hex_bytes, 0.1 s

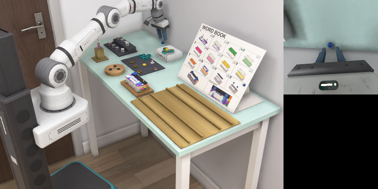R 95 777 1954, 18 97 15, -64 0 77, 33. Base. Camera 810, -2 51 86, 100 4 0

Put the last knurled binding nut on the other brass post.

8157FE856800800800B9E800800800
